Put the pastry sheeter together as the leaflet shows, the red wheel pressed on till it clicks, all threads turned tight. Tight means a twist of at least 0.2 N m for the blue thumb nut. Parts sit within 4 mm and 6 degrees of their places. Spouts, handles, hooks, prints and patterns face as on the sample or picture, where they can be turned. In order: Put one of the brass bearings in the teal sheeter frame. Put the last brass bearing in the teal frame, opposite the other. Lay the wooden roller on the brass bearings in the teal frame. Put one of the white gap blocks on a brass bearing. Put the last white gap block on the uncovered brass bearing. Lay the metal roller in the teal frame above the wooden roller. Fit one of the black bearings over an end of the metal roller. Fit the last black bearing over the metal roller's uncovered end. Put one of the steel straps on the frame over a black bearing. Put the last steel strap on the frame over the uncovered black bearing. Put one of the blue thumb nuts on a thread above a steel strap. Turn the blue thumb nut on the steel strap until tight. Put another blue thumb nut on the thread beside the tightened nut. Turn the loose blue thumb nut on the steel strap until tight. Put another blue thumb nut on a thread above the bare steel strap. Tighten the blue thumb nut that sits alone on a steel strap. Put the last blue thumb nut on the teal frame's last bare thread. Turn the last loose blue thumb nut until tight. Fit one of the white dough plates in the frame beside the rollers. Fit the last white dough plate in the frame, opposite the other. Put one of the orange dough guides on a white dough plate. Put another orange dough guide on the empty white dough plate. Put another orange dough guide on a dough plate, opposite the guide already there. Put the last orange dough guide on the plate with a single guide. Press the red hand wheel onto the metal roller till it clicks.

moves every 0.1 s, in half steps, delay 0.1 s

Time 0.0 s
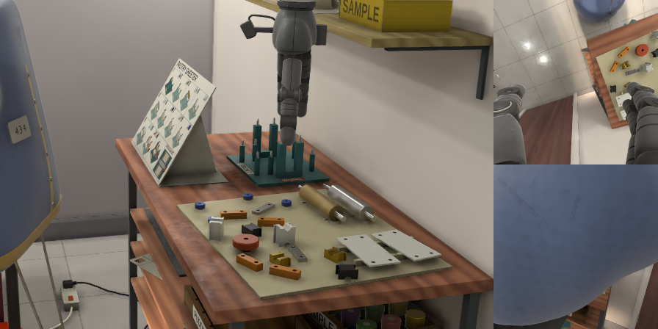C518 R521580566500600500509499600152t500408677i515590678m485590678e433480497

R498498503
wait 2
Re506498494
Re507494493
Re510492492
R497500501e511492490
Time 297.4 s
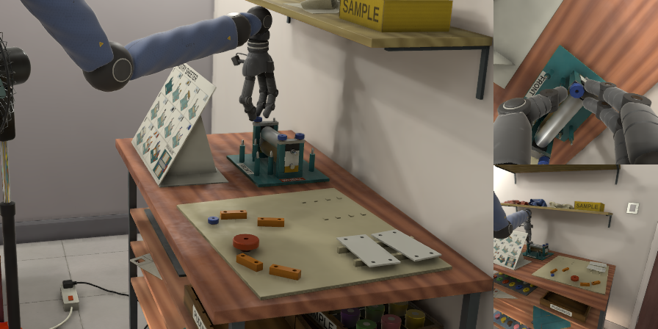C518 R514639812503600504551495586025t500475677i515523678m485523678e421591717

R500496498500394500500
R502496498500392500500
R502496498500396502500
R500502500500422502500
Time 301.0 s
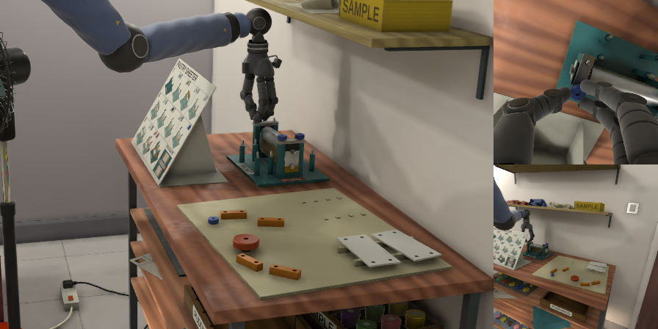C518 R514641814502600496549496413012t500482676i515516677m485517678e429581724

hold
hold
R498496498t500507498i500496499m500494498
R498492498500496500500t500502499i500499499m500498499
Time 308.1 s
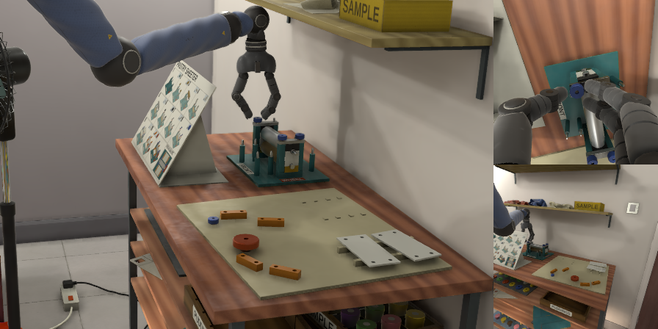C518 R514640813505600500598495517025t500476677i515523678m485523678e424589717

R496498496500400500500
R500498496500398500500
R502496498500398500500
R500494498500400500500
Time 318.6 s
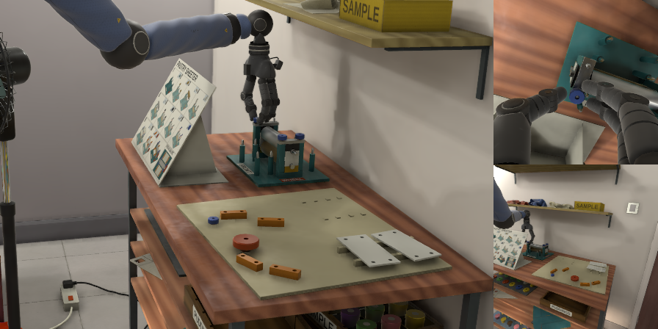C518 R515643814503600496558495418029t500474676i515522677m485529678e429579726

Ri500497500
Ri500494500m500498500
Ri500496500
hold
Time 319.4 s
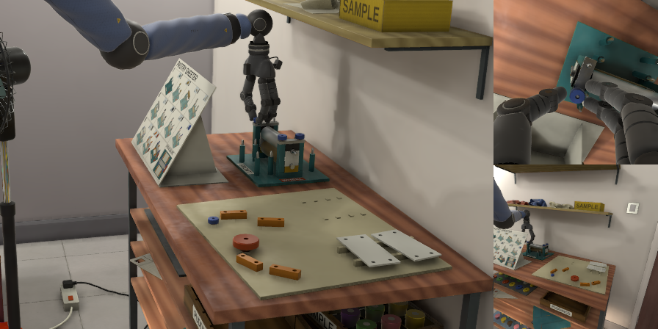C518 R514642814503600496561495421027t500475677i515524678m485524678e429580726

R495490493500412500500
R496496496500400500500
R496498498500402500500
R496504502502424500500
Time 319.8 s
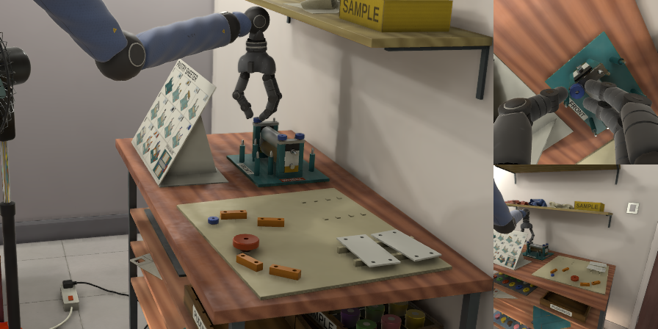C518 R514640813505600498595495469025t500476677i515523678m485523678e427586720

R496512504502452500500
R496508504500478500500
hold
R498496500502500498500
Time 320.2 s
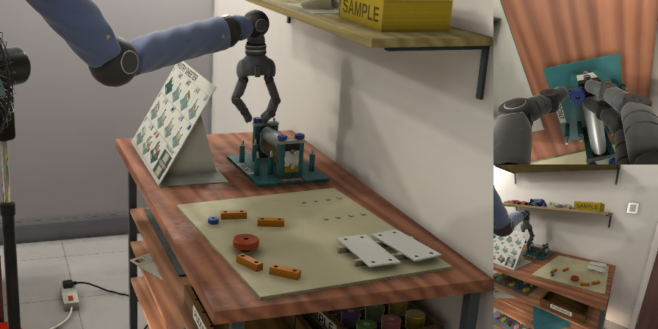C518 R513643814505600500599495509025t500476677i515523678m485523678e424588719

Rt500504500i500496500m500495500
R498496498500500500500t500505500
Rt500505500i500495500m500495500
Rt500505500i500495500m500500499
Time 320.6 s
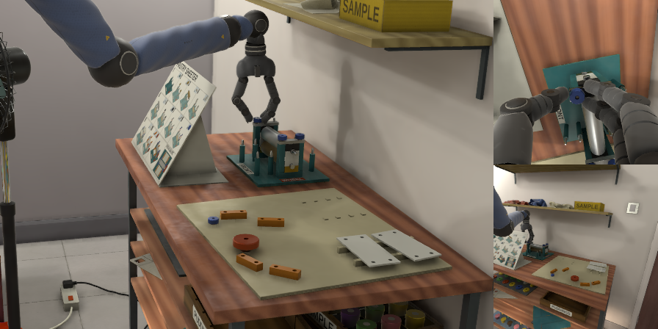C518 R514643814505600501599495509020t500479677i515521678m485521679e423589718

Rt500500499i500495500
Rt500500499i500495500
Ri500495500
Ri500495500
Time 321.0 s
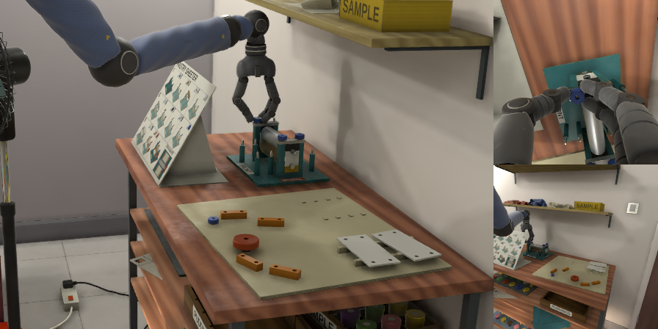C518 R514643814505600501599495509017t500480676i515515678m485522678e424589718

Ri500495500
Rt500499500i500495500
Rt500500501i500499500
Rt500508497i500494497m500494498
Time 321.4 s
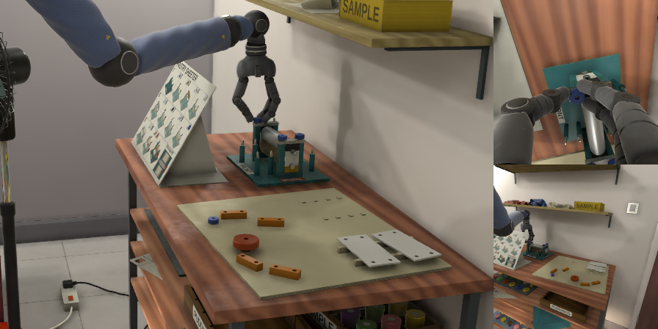C518 R514643814505600501599495509015t500479676i515510679m485522678e424589718

Rt500515495i500490495m500489497
Rt500515494i500489495m500488497
Rt500516493i500489495m500487495
Rt500519491i500488494m500484494
Ri500489495
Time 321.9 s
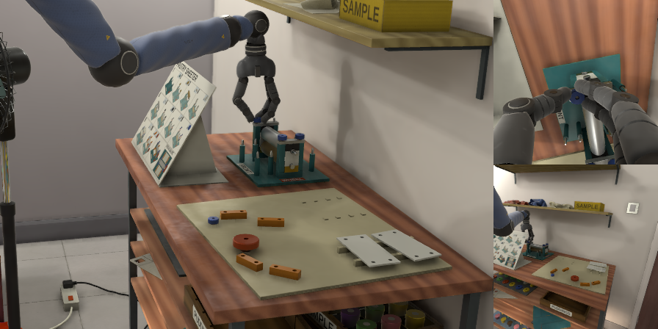C518 R514643814505600501599495509009t500482676i515506676m485520677e423589718

Rt500521490i500487494m500482493
Rt500523488i500486493m500480492
Rt500526487i500484492m500478491
R498494498500504500500
R498494498500526500500m500477491
R500494500500548500500i500486493
R500494500500560500500
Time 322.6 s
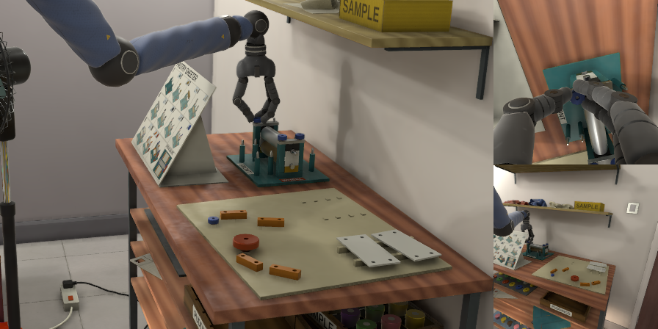C518 R514643814505600500600495502007t500483675i515504676m485520677e424588719

R500494498500560500500t500526487i500491496m500475490
R500496498500554500500i500493496
R500496498500542500500
R500494498500526500500i500494497m500473488
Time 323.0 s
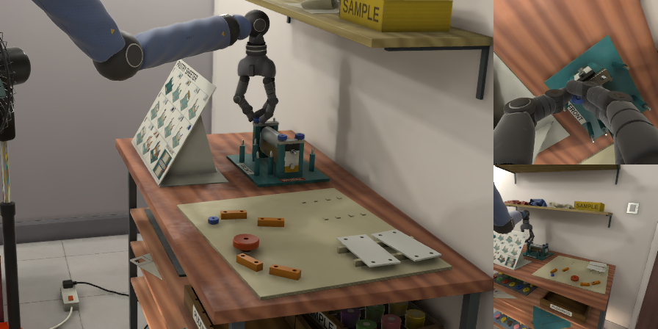C518 R514643815505600498592495462002t500484675i515494671m485522678e426585722

R502494498
hold
hold
R504496498500530498500m500474489
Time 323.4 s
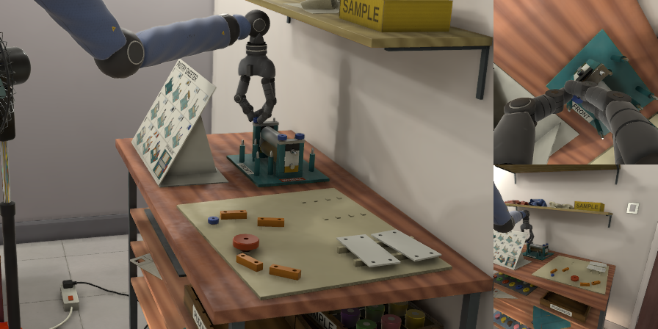C518 R514643814504600498588495452000t500484675i515493670m485521678e426584722

R506496499500558498500
R506494499500560498500t500525488e514460538
R506494499498548500500
R504494498498528500500
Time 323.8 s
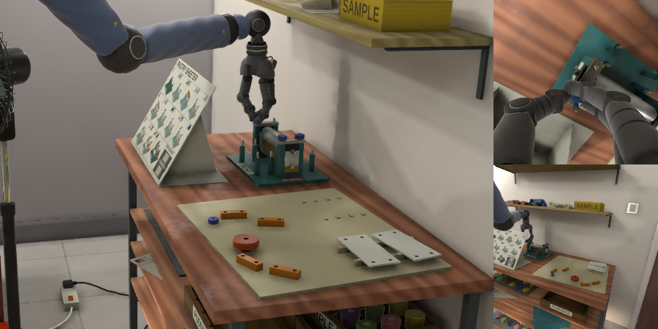C518 R514643815504600497570495429000t500484675i515492670m485521678e428581726

hold
R504496496500504498500
hold
hold
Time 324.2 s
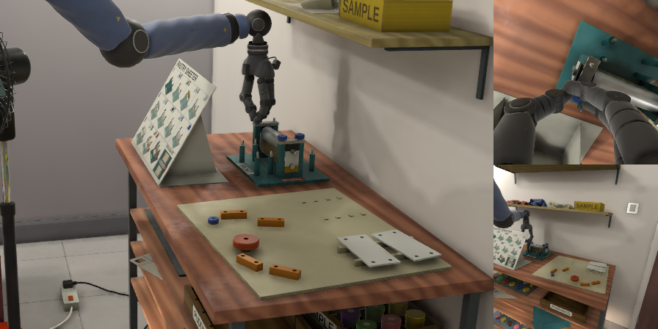C518 R514643815503600496562495421000t500484675i515492670m485521678e429579727

Rt500519491m500480492
Rt500507498i500499500m500493498
R504494498t500499500i500501500m500501500
Rt500498500i500502500m500502500
Rt500498499i500504500m500503500
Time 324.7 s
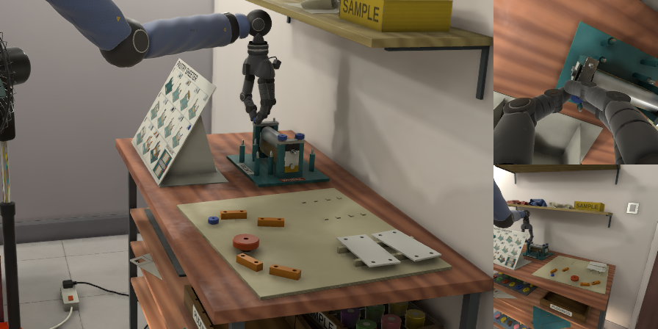C518 R515643815503600496561495421003t500482676i515492670m485522678e429578728

Rt500497500i500505501m500504500
Rt500494500i500522505m500506500
Rt500492500i500524506m500503500
Rt500496500i500523506m500499500
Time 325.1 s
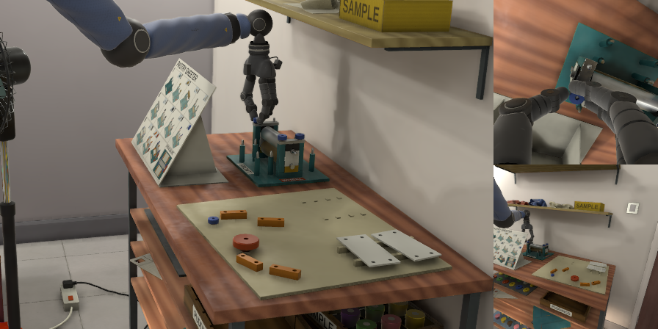C518 R515642815503600496561495421016t500476676i515502671m485527678e429578728

Rt500500501i500523506m500497500
Ri500511503m500497500
Rt500501500i500504501
hold
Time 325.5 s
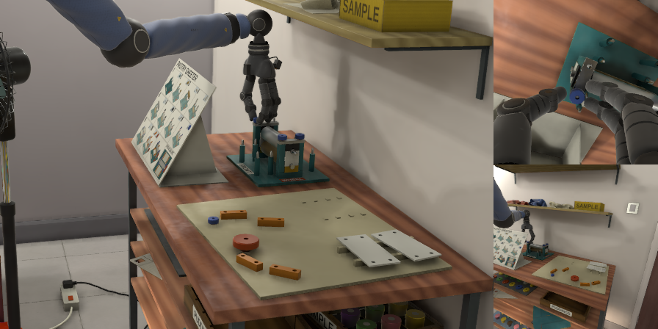C518 R515643815503600496561495421028t500475677i515525678m485524678e429578727

hold
R496484498
R492476495
R482478484498496496500
R469490470497490494500
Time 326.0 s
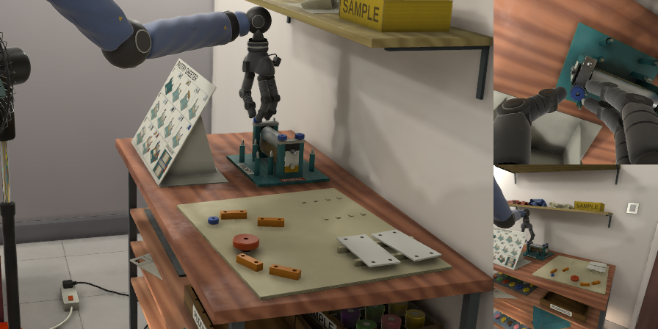C518 R514640814504600496561494421028t500475676i515525678m485524678e430579726

R465498452496484496500
R467502438498476498500
R478506423500468502500
R489508414499464506500
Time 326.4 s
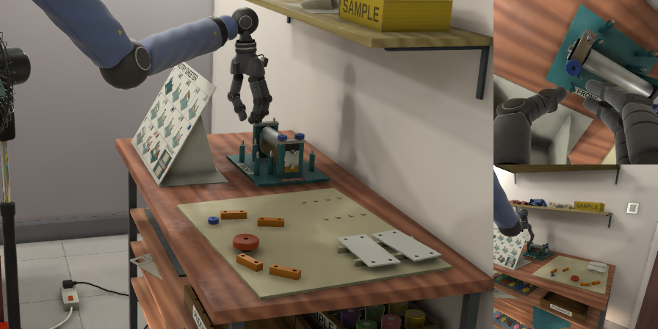C518 R508640803508600495571491431028t500474676i515525678m485524678e431588711

R498508407501464508500
R502506406501464508500
R503504404499462506500
R505502404500462504500
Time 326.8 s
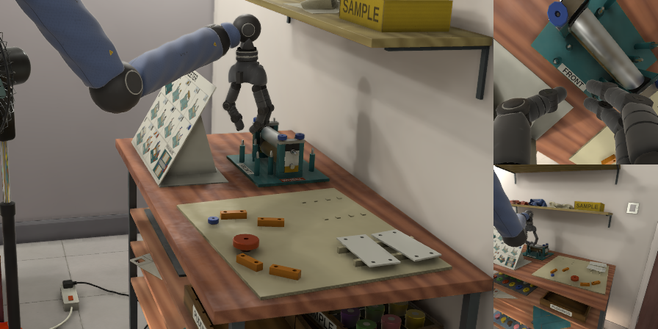C518 R507642784504600498588495453028t500474676i515525678m485524678e429598692

R505502400500462504500
R503500400500464502500
R501500400500464502500
R499502399498462502500
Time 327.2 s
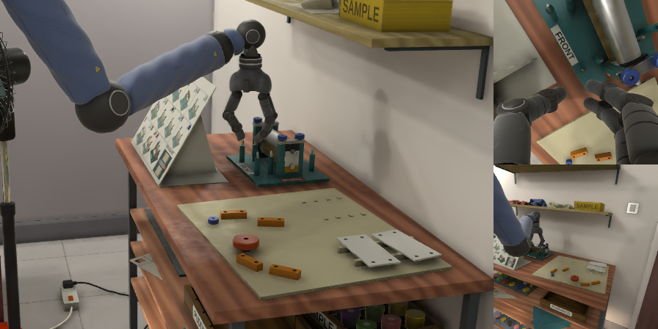C518 R509643763503600500598497479028t500474676i515525678m485524678e424605676

R495504401498462500500
R491504402498464500500
R484508404500464502500
R478510405500462502500
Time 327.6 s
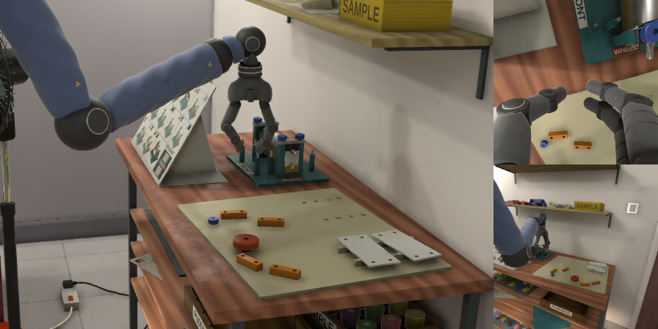C518 R508645741503600500600497507028t500474676i515525678m485524678e416611661

R472512406500462502500
R470514406498462500500e447520450
R466516408498464502500e443518453
R464518407498464502500e438518457
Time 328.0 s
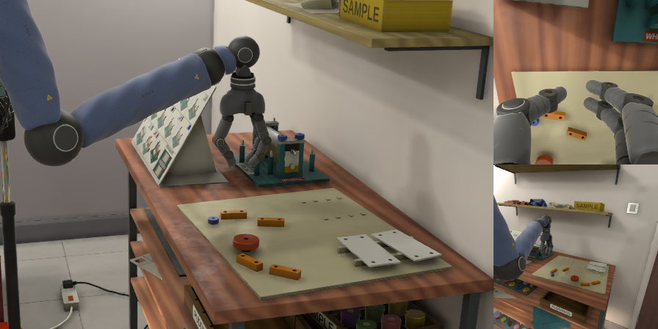C518 R502648721502600501594498535028t500474676i515525678m485524678e403617650

R460518407500462502500e434516461
R460520409498462502500e434514463
R460524407496464500500e431512466
R463526411496464500500e433510472
